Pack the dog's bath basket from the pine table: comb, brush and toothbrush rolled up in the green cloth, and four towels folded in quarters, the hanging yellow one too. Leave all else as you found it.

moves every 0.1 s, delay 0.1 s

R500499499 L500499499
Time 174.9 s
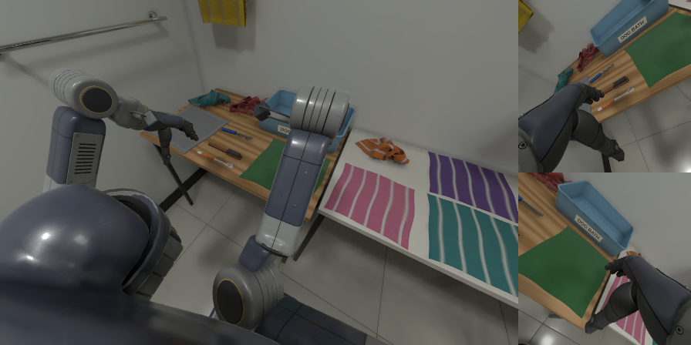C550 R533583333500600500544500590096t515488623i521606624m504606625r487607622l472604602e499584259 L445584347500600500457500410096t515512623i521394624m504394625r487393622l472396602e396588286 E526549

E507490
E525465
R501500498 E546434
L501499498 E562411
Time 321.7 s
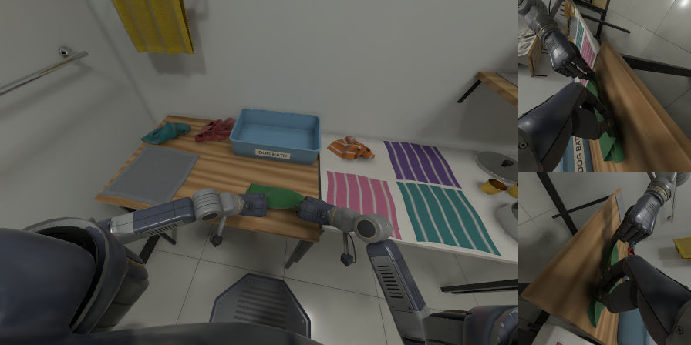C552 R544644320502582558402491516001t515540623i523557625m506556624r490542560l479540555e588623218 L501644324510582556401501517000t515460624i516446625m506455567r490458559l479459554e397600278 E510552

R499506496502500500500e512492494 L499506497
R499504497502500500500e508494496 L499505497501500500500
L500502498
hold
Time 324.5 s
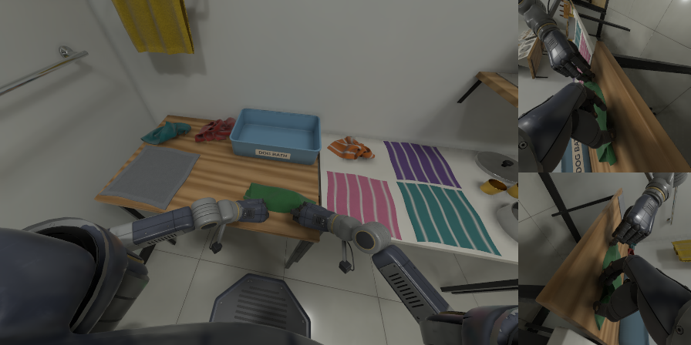C552 R544647317502580560402491516039t514520624i524574626m506574625r490540566l478539559e604612217 L501647322511580559401501517023t514480625i515426625m507456574r490459566l479461560e397602273 E510552

R502493496497500500500t500496500i500504500m500503500 L497492498497500500500t500504500i500497500m500500501
R504487495494500500500m500503500 L496487497494500501500t500504500i500497500
R505483495492500501500t500497500i500503500m500503500 L495483497492500501500
R505481495492501501500t500497500i500503500m500503500 L494481497492499501500t500503500i500497500
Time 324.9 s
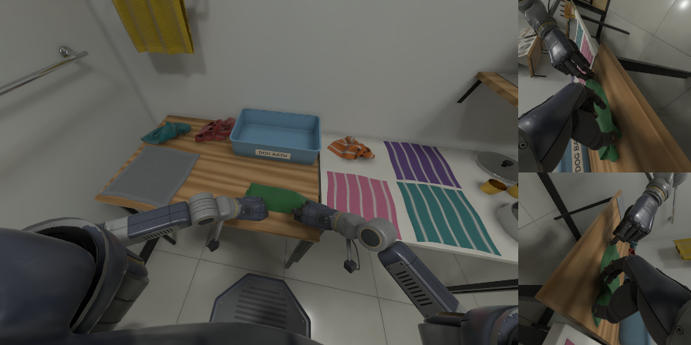C552 R546643316502583555402491517047t515516624i524578626m506578625r490540566l478539559e608609219 L499643321510583554401501517030t515484625i515422625m507456574r490459566l479461560e395599276 E510552

R505483497491505502500 L494482499491495500500
R505486499491510503500t500497500i500503500m500503500 L495485500490490499500t500503500i500497500
R504488500491512504500 L496487501490488498500
R504488500491513504500t500497500i499503500m500503500 L496488502491488498500t500503500i500497500
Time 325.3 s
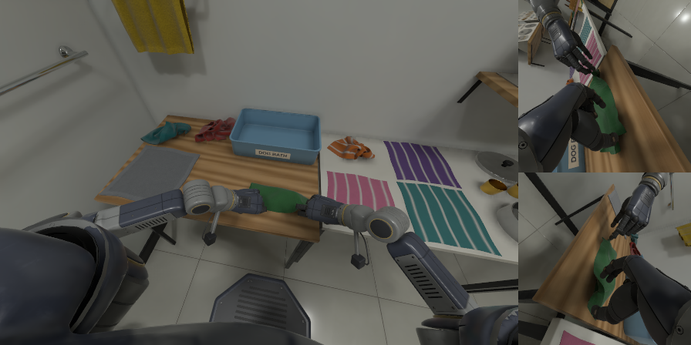C552 R548637315503590543404490528053t515513624i524581626m507581625r490540566l478539559e609608223 L497636320506590542400504506035t515487625i515419625m507456575r490459566l479461560e394594280 E510552

R504488501491513503500 L496489502491488499500
R505489501491513503500t500497500i500503500m500503500 L496489503490487499500t500503500i500497500
R505490501491512504500m500502500 L496489504490487499500
R504491501491512504500t500497500i500503500m500503500 L496490504490488499500t500503500i500497500
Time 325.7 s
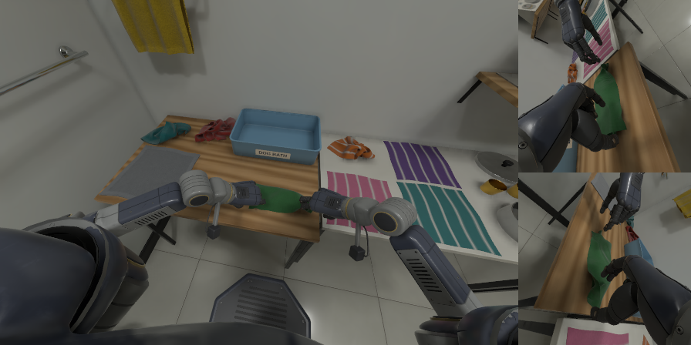C552 R550632315505595529412490547060t515510624i524584626m507584625r490540566l478539559e609610227 L495632321501596529401506486039t515490625i515416625m507456575r490459566l479461560e396596280 E510552

R504491501490513503500 L495491505491488499500
R504492501490513503500t500497500i500502500m500503500 L495492506491488499500t500503500i500497500
R504493501491512504500 L496493506490487498500
R504494501491512504500t500497500i500503500m500502500 L496495507490487498500t500503500i500497500
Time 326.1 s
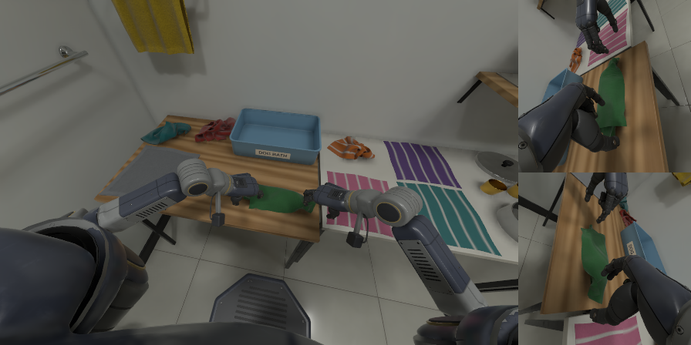C552 R552629315504599514423494564065t515507624i524587626m507587625r490540566l478539559e609610233 L493628323499599515405504468044t515493625i515413625m507456575r490459566l479461560e397597282 E510552

R504495502491513503500 L496496508491488499500
R504496502492512503500 L496496509492489499500i500499500
R502498501495507502500 L497498505494493499500
L499499501
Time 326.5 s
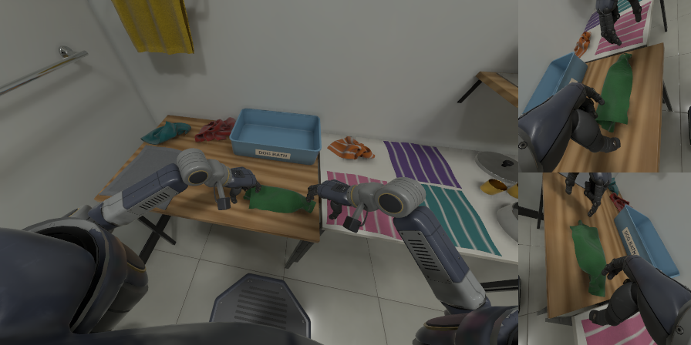C552 R553627315500600501436499577069t515505624i524589626m507589625r490540566l478539559e609610238 L491627326500600501413501451047t515495625i515411625m507456575r490459566l479461560e399598285 E510552

hold
R500499499500500500500
hold
R500500499
Lt500502500i501497501m499500504
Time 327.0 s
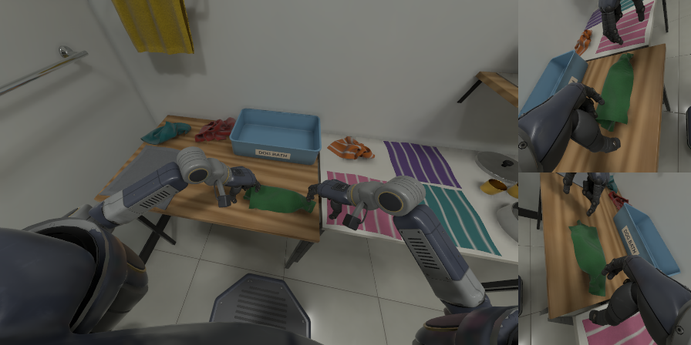C552 R553627315500600500437500577069t515505624i524590626m507589625r490540566l478539559e609609239 L491627326500600500413500451047t515496625i515411625m507456575r490459566l479461560e399598285 E510552

Lt500507500i504492500m498495522
Lt500512499i506490500m498472543
Lt500514498i506490499m501449543
Li502493499m504449526
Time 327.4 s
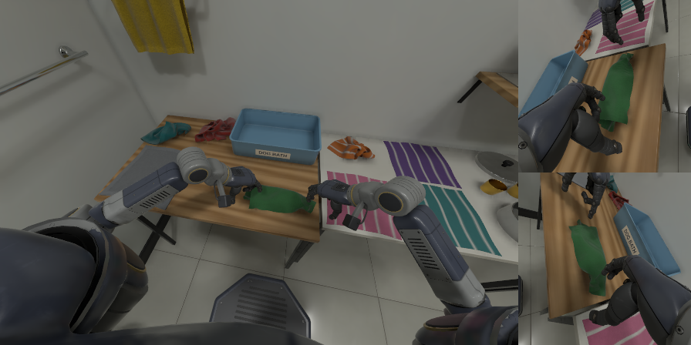C552 R553627315500600500437500577069t515505624i524590626m507589625r490540566l478539559e609609239 L491627326500600500413500451068t515505624i520400625m506443610r490459566l479461560e399598285 E510552

Li503495499m500467506
Lm500483500
Lm499491500
hold
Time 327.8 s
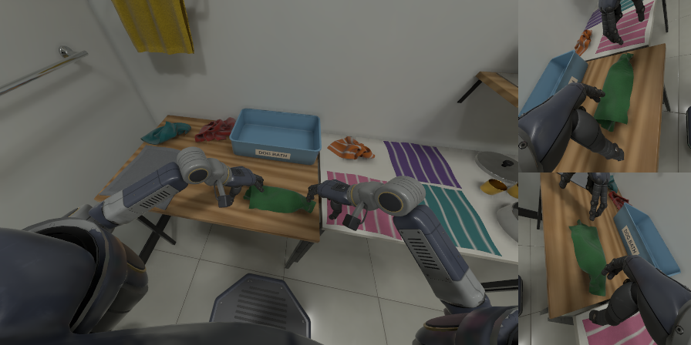C552 R553627315500600500437500577069t515505624i524590626m507589625r490540566l478539559e609609239 L491627326500600500413500451096t515512623i524394624m506396625r490459566l479461560e399598285 E510552

hold
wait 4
R493502512500506502500t500499500i500501500m500502500 L505502509499494498500t500499501i500501501m500501500
R486504525500512504500t500498500i500502500m500503500 L511504519498487497500t500498501i500503501m500503500e511506510
R483505529499515505500t500498500 L513505523498485496500e514507512
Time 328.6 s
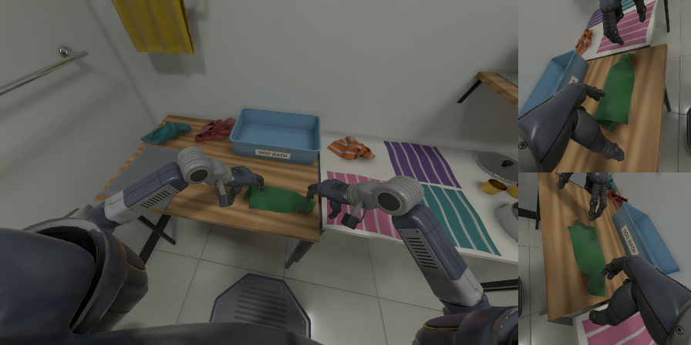C552 R552627318499600500439499580070t515505624i524590626m507589625r490540566l478539559e609610241 L492627328501600499415501448096t515512623i524395624m506394625r490459566l479461560e400598286 E510552

R484505527499515505500t500497500i500502500m500502500 L513505522498485495500t500497501i500502501m500503500e514509509
R485504524500515505500 L512506519498486495500t500496501i500504501l500500499
R486504522501515505500t500498500i500502500m500502500 L511505517498486496500i500503500m500503500
R487506521500515505500 L510505517499485496500t500496501
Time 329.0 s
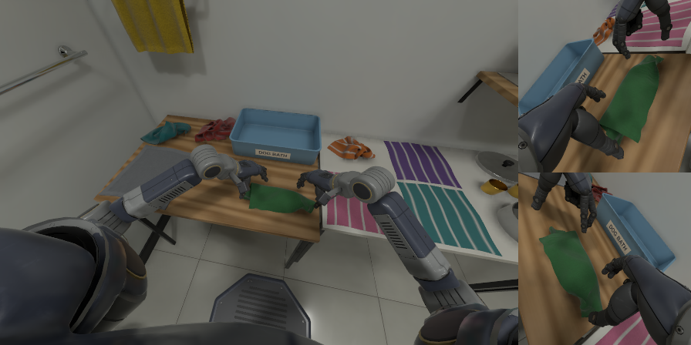C552 R545629329491600499459497591075t515502624i524592626m507592625r490540566l478539559e604612250 L498630337508600496429503430096t515509624i524398626m506397625r490459566l479461560e406602290 E510552

R488507520500514505500t500498500i500502500m500502500 L509506516499485495500t500499500i500497499m500503500
R490507517500514505500 L508507513498485495500t500498500i500494498m500501500
R491506514500515505500t500498500i500502500m500502500 L507507511498485496500t500494501i500496499m500503500r500500498l500499499
R492507511500515505500 L506507509498486496500t500499500i500498499m500502500r500501500l500500501
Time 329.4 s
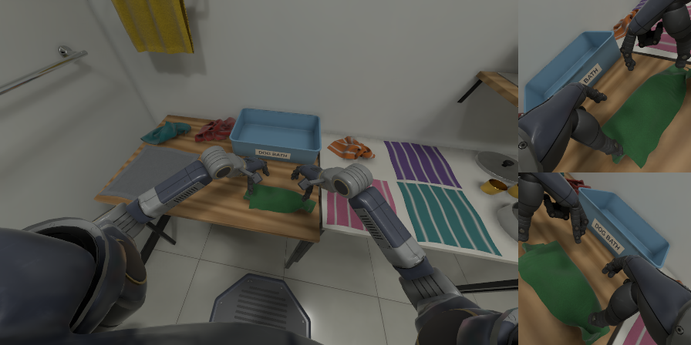C552 R539632339483599501480495598079t515500624i524594626m507594625r490540566l478539559e598615256 L502632345516599496447505416088t515505625i523403627m506400625r490459566l479461559e413607291 E510552

R494507509500514505500t500498500m500502500e489505503 L505507507498486495500t500499500i500499499m500503500r500500501l500500501
R495507506500514505500e490506500 L503507504498485495500t500501499i500499499
R497508503500514504500 L502507502498486496500i501497498
R498508500500509503500 L501507500499492498500i501496498
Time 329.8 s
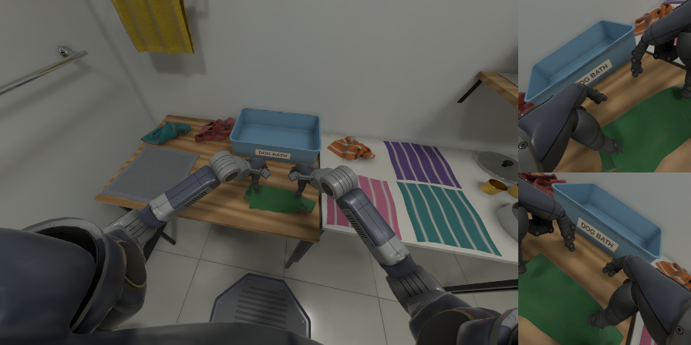C552 R536636343476597505503495600083t515497624i524595626m507596625r490540566l478539559e592618257 L505636348524597497467505406084t515503625i523405627m506403625r490460566l479461560e418612288 E510552

R499508500500503501500 L501508499i501494498
R499509500 L501509499t500496501i500493498m500502500r500500499l500500499e500501498
R498510499 L501509499t500499500i500494498m500501500r499500500l501500500e499501498
R499510498 L500509499i500497498m500499500l501500500e500502496
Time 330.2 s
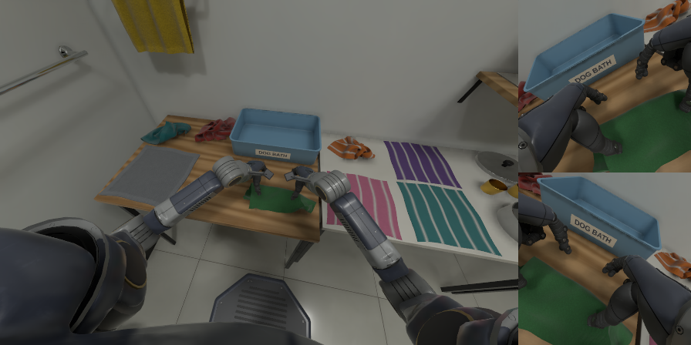C552 R535640344475596507511496599084t515497624i524596626m507596625r490540566l478539559e589621255 L506640349526597497474504404083t515502625i524404627m506404625r490460566l479461560e420615286 E510552

R500510498 L500509498t500502500i500498499m500499500l500500501e501503495
R500510498 L500509498t500501500i500497498e501503495
R499511498 L500509498e501503496
L500506498
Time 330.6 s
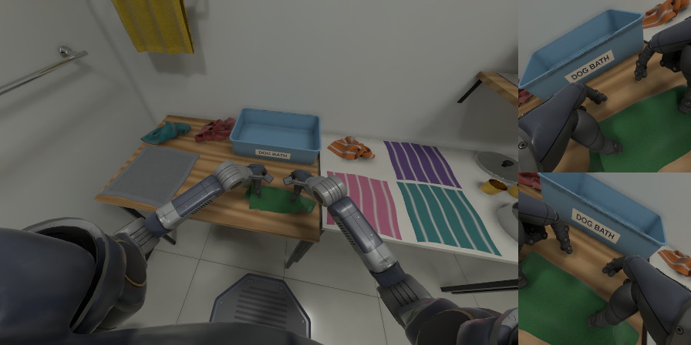C552 R535644344475596507511496599084t515497624i524596626m507596625r490540566l478539559e588622252 L506644348526597497474504404083t515503625i523405627m506404625r490460566l479461560e420616284 E510552

R500502499 Lt500499500i501492498m500501500r501500500l500500499
Lt500494501i501495499m500504500r501500498l501500498
Lt500489501i500499500m500506500r500500497l501500497
Lt500488501i500503501m500506500r500500497
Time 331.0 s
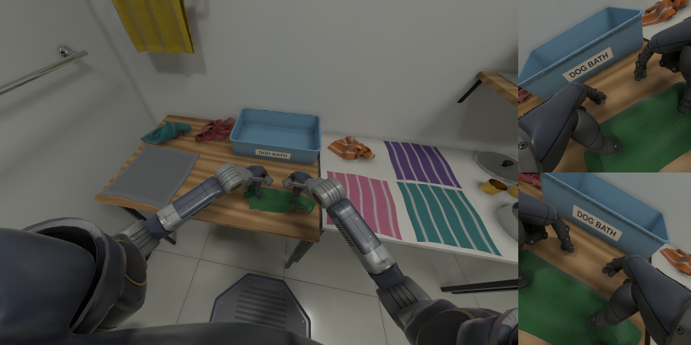C552 R535646343475596507511496599084t515497624i524596626m507596625r490540566l478539559e587623251 L506645348526597497474504404084t516501625i524400626m506405625r490460566l479461559e420616283 E510552

Lt499505499i500500499m500496500r500500502l500500501
Li500499499l500500502
Li500498499m500495500
Li500497498
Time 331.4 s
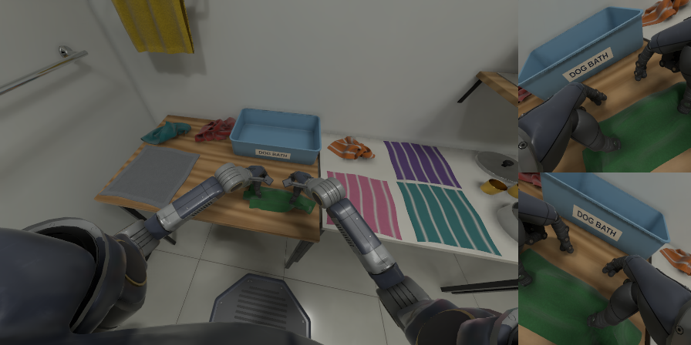C552 R535646343475596507511496599084t515497624i524596626m507596625r490540566l478539559e587623251 L506645348526597497474504404080t515499625i523404627m506405625r490460566l479461559e420616284 E510552

Rt500501500
Ri500501500
Rt499501501 Lt500497500i501493498m500501500
R500501499 L500501499t501493501i500495499m500504500r500500498l500500499
R500502498 L500502498t501488501i500498500m500506500r500500497l500500497
R499503496t499501500 L500502496t500503500i500497499m500498500r499500500l500500501
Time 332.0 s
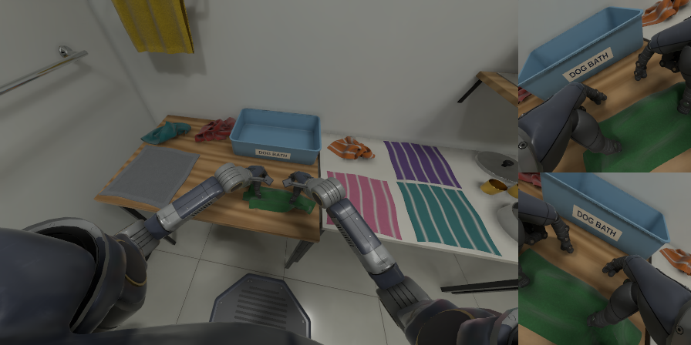C552 R535646343475596507511496599084t515497625i524597626m507596625r490540566l478539559e587623251 L506645348526597497474504404081t515499625i523402627m506405625r490460566l479461559e420616283 E510552

R499503495 L499501495t500508499i501500499m500496500r500500501l500500501
R499503494 L499501494t499511499i501500499r500500502
R499502493 L499502493t499509499i500500499
R499502492 L499501492t498506499i500497498
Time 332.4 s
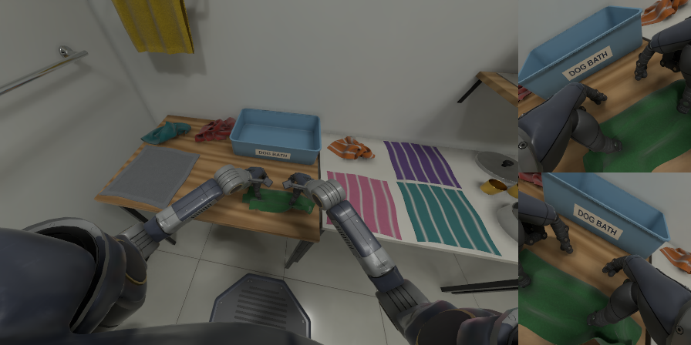C552 R535646342474596507511496599083t516498625i524597626m507596625r490540566l478539559e586624250 L505646347526597497474504404082t516501625i524405627m506404625r490460566l478461559e420617282 E510552

R499502493t498499499 L499501493i500498499
R499502494 L500501494t498501499i500496498
R499502494t497498499 L500502494t498500499i500498498
R498502495 L499503495t499499500i500501499
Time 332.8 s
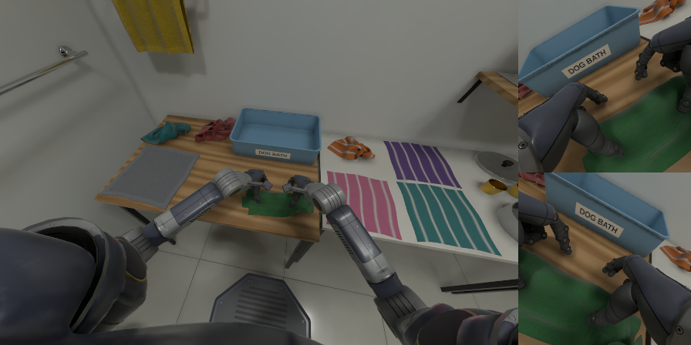C552 R535647339474596507511496599082t516499624i524597626m507596625r490540566l478539559e585625247 L505646344526597497474504404086t515506624i523408628m506404625r490460566l478461559e420618279 E510552

R499502495t497498500 L499503495t499498500i501497498
R499503496 L499505496t499497500i501497498
R499504496 L499506496t498497500
L500506496t498497501
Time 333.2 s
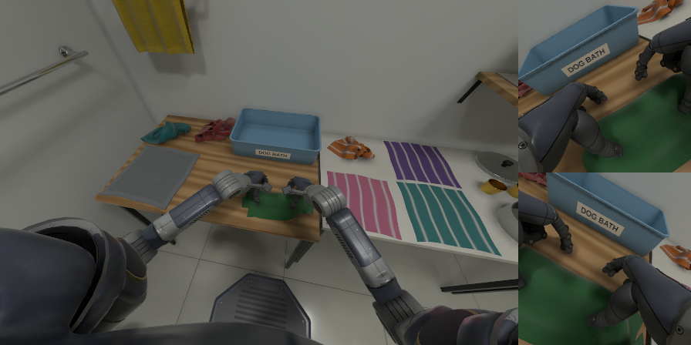C552 R534647338474596507511496599084t515498624i524597626m507596625r490540566l478539559e584626245 L505646343526597497474504404086t516506623i524405626m506404625r490460566l478461559e420619278 E510552

Lt498497501
hold
Lt498498500
hold
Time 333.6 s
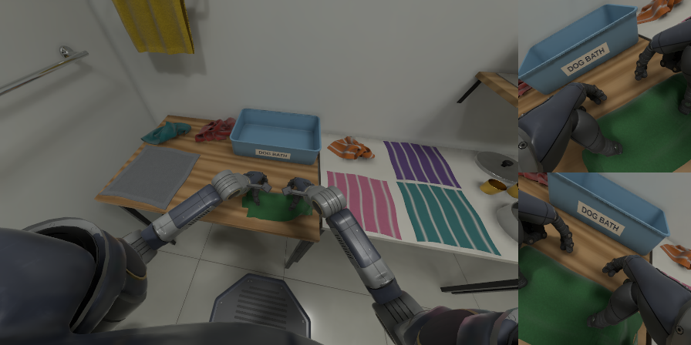C552 R534647337474596506511496599085t515496624i524597626m507596625r490540566l478539559e584626245 L504646342526597496474503404085t515504624i524404625m506404625r490460566l478461559e420619278 E510552

Rt498501500
hold
Lt497497501
hold
hold
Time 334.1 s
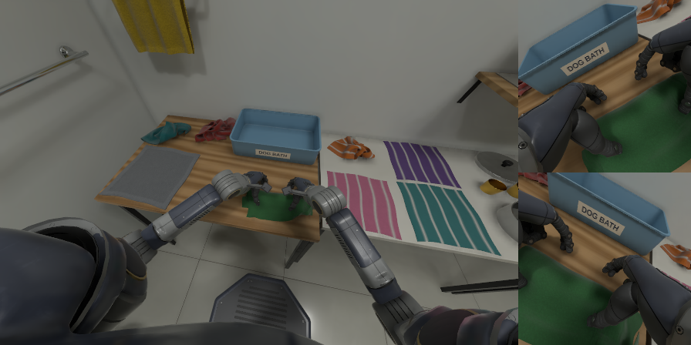C552 R534647337474596506511497599085t515496624i524597626m507596625r490540566l478539559e584626245 L504646342526597496474503404084t515503624i524404625m506404625r490460566l478461559e420619278 E510552

Rt498501500
hold
Rt498502500
hold
hold
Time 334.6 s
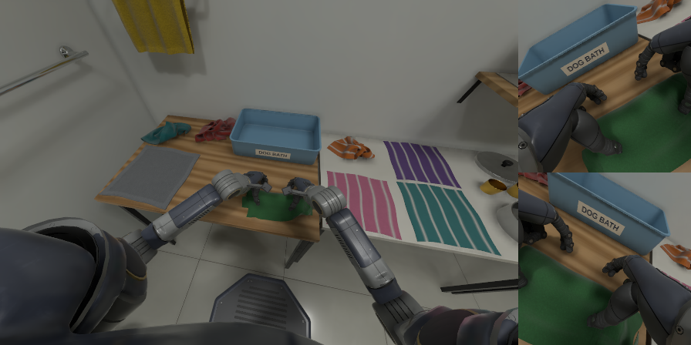C552 R534647337474596506511497599085t515497624i524597626m507596625r490540566l478539559e584626245 L504646342526597496474503404084t515503624i524404625m506404625r490460566l478461559e420619278 E510552

hold
hold
hold
R499501499 L500502499
R499498497 L499499497
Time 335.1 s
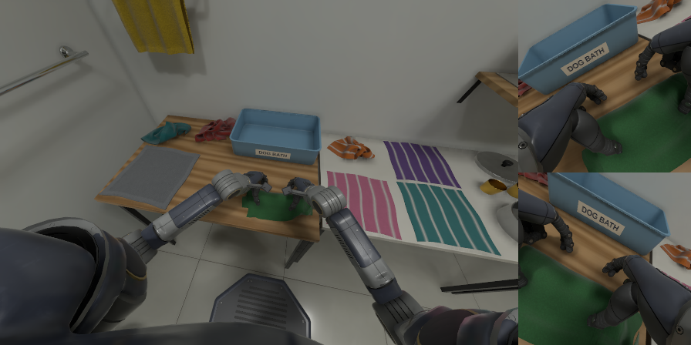C552 R534647337474596506511497599084t515497624i524597626m507596625r490540566l478539559e584626245 L504646342526597496474503404084t515503624i524404625m506404625r490460566l478461559e420619278 E510552

R498498495e499501495 L499498495
R498499493 L499499493
R499499492 L499499492
R499500492 L499500492t500501500
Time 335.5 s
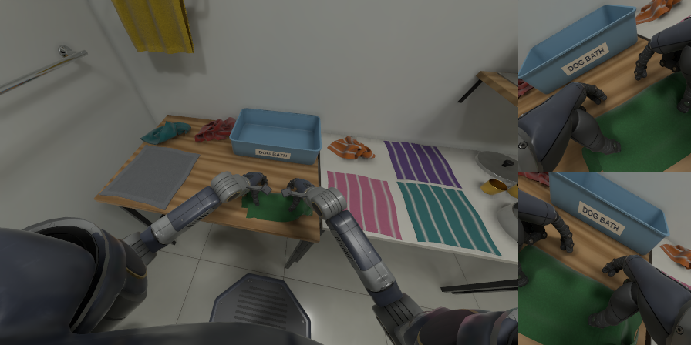C552 R534647335475597506511496599083t514499624i524597626m507596625r490540566l478539559e583626243 L504646340525597497474504404082t513500625i524404625m506404625r490460566l478461559e419619276 E510552

R499501494t501499500 L499502494t501502500
R500502497 L500503495e498499497
R500503498 L500505497t502502499e498499497
R500504498t501499500 L500507497e499501497
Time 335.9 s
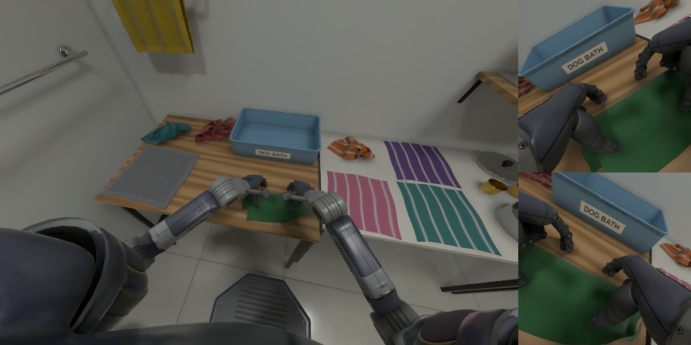C552 R533647333475596507511496599083t514498624i524597626m507596625r490540566l478539559e581627240 L504646338526597497474504404082t513501625i524404625m506404625r490460566l478461559e419620273 E510552

L500506498
hold
hold
hold
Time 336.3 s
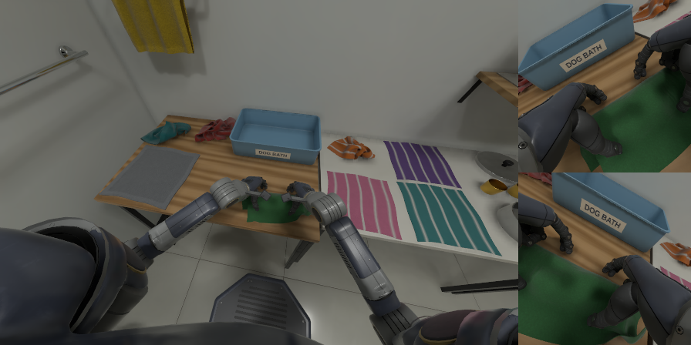C552 R533648333475596507511496599084t515497624i524597626m507596625r490540566l478539559e581627239 L504648337526597497474504404085t515504624i524404625m506404625r490460566l478461559e418620273 E510552

Lt500499501
R500500499t500503501m499499500 L499501499t500497501i500502500m500502500
R500500498t500508501i500498500m499496500r500500499l501500499 L499501498t500496501
Rt500501500i500501500m500499500r500500501l501500500 L499501498i500502501m500501500
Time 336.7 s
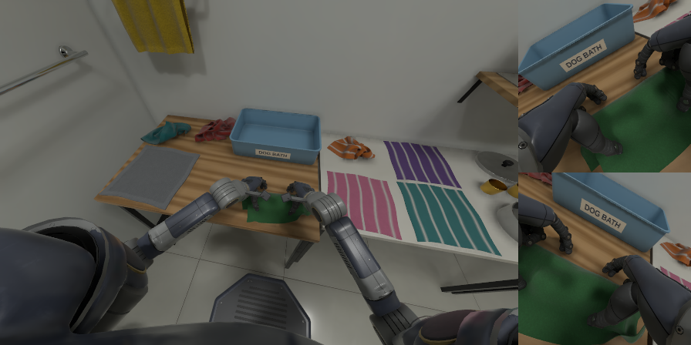C552 R533648333475597507511496599083t515498625i524596626m506596625r490540566l478539559e581627239 L503648337526597497474504404083t516503624i524405625m506405625r490460566l478461559e418620273 E510552

R499500498t500504500i500499500m500498500r499500500 L499501497t499493501i500504501m500503500r500500499l501500499
R499500498t500500499i500498499m500498500r500500501l500500501 L500501497t499495500i500504500m500505500r499500500l501500500
R500500498i500497500m500498500 L500501497r499500500
R500500498t500501500i500496500m500498500 L499501497t499497500i500503500m500504500r500500501l500500501
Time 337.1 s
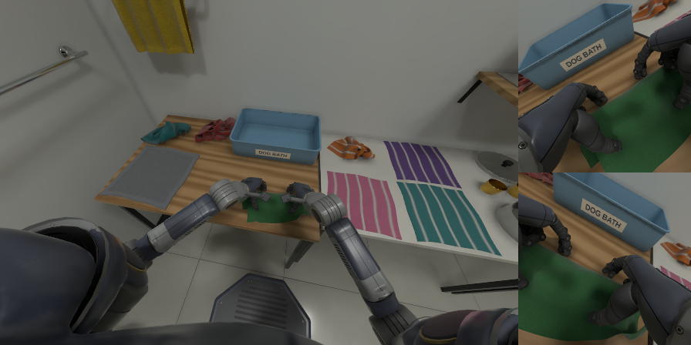C552 R533648332475596507511496599076t515502624i524594625m506593625r490540566l479539560e580628238 L503648336526597497474504404075t516499625i524410626m506409625r490460566l479461559e418620272 E510552

R500500497t500504500i500498500m500497500r500500499 Lt499496500m500503500
Rt500502500i500498500r499500500 L499501497t499496500i500504500m500504500
R500500498t500503500 Lt499496500
R500500498t500508500i500496500m500496500r500500498l500500498 L500500497t499496500i500504500m500504500
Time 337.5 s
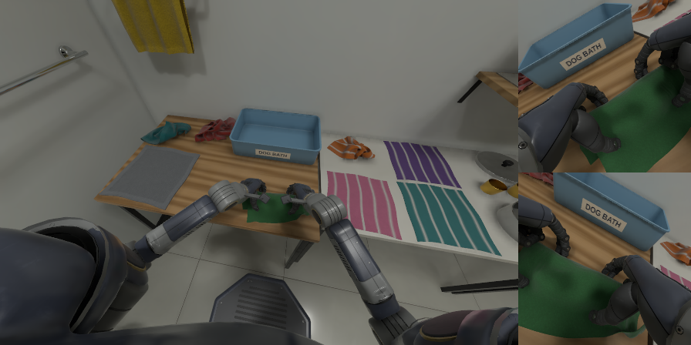C552 R533648331475596507511496599071t515505624i524591625m506590625r490540566l479539560e580628237 L503648335526597497474504404067t516495624i524413626m506413625r490460567l479461560e417620271 E510552

R500500497t500511500i500495500m500495500r500500497l501500497 L500500497t499495500
Rt500509500i500495500m500495500 L499501497i500505500m500504500
R500500498t500497500i500499500m501500500r500500502l500500502 L499501497t500496500
R500500498t500496500i500498500m500499500l500500502 L499501497t499495500i500505500m500504500
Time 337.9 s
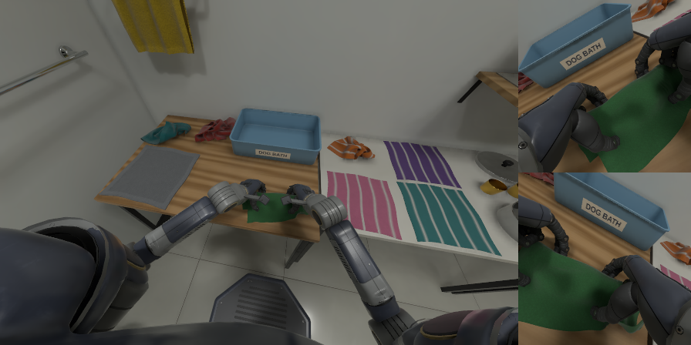C552 R533648331475596507511496599059t515512624i524586626m506585625r490540564l479539557e579628237 L503648334526597497474504404060t516492624i524416625m506417625r490460567l479461560e417620270 E510552

R500500498t499496500i500499500 L499501497t499495500
R500500498m500499500 Lt499495500
Rt499498500 L500500498m500502500r500500499
Lt500492499i499505499m500504499r500500497l500500498
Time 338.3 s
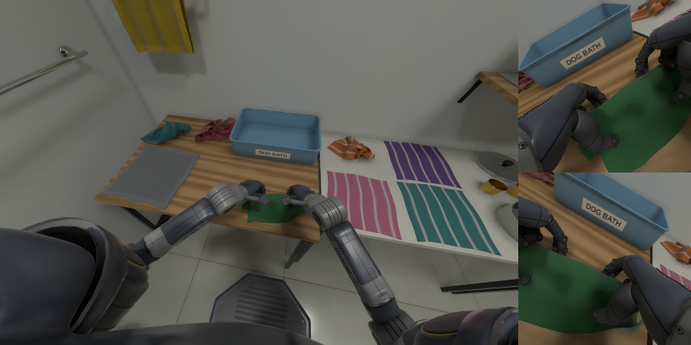C552 R533648330475596507511496599063t515508624i524586625m506586625r490540566l479539559e579628236 L502648333526597497474504404055t516489624i524418626m506420625r490460567l479461560e417620269 E510552

Rt499499500 Lt500489499i499506499m500505499l501500497
Rt499504500i500495500m500495500 Li499507500m500505499r500500497
Rt500505500 Lt500490499m500505499r500500497l501499497
Rm500495500 L500501500i500507500r500500497
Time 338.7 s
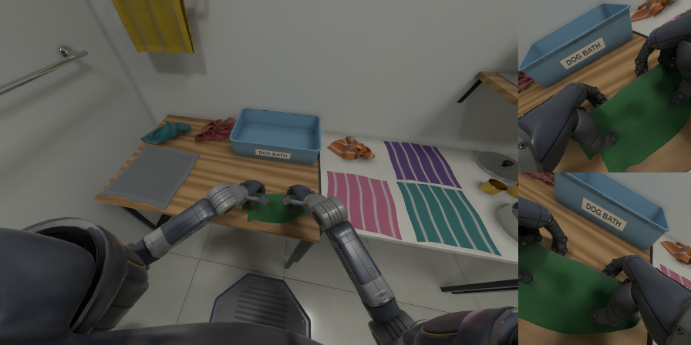C552 R533648330475596507511496599062t515507624i524584626m507584625r490540566l479539559e579628236 L502648333526597497474504404048t516485624i523420625m506424625r490460563l479461557e417620269 E510552

Rt499500500i500495500m500495500 Lt499493500r500500497l500500498
Ri500495500m500495500 Lt500495500i500505499m500504500r500500497l500500498
Ri500495500m500495500 Lt500494499i500505499m500504500l500500498
Rt500499500i500495500m500495500 Lt500493499i500506499m500504500r500499498l500499498
